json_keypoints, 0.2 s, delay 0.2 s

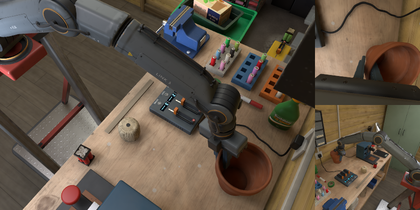R 859 97 69, 24 -4 -97, 95 -17 24, 16. Camera 869 -255 877, -31 43 -85, 82 57 -2
{"arm": {"points": [830.5, 101.9, 184.9, 842.2, 100.0, 64.2, 876.6, 93.9, 73.0]}}

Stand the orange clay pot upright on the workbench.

{"arm": {"points": [828.2, 102.7, 186.9, 850.3, 98.9, 68.6, 869.5, 95.5, 74.0]}}
